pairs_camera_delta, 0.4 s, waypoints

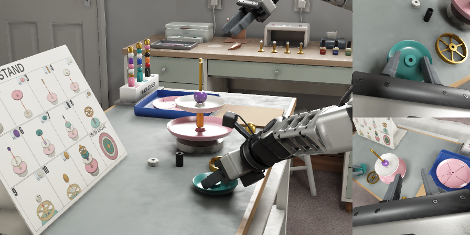R 149 -238 1488, -71 70 -8, -37 -27 89, 42. L 84 129 1146, -52 45 73, 74 -20 65, 46. Base. Camera 484, 0 -96 -30

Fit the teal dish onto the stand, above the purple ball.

R: position x=+0 y=+0 z=+0 | L: position x=+0 y=+0 z=-1 rotation rx=+0.0 ry=-0.1 rz=-0.1 grip=-37 | base forward=+0 left=+0 turn_left=+0.0
